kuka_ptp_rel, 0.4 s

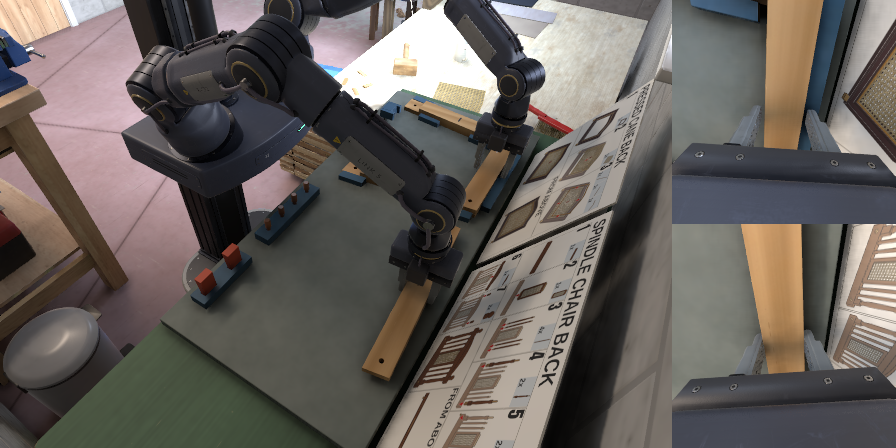R joints -4 63 -9 59 -15 58 -87, 629 -201 40, 0 0 -100, 100 8 0, 46. L joints 8 63 17 60 -40 64 -70, 625 197 50, 0 0 -100, 100 0 0, 55. Torso joints 527. Base. Camera 752 -663 719, -37 56 -74, 84 54 0

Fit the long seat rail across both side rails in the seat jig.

R: PTP_REL {A1 -0.60, A2 -1.66, A3 0.10, A4 0.21, A5 -0.01, A6 1.64, A7 0.07}
R: GRIP(35.7)
L: PTP_REL {A1 -0.39, A2 -1.66, A3 0.31, A4 0.46, A5 0.47, A6 1.28, A7 -0.01}
L: GRIP(59.5)
